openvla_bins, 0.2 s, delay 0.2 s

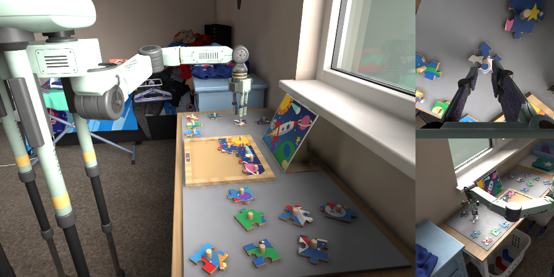R 139 -120 1207, 3 91 40, 70 27 -66, 26. Base. Camera 452, -3 -91 -41

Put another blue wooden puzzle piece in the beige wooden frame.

132 137 135 128 128 128 46 128 128 128
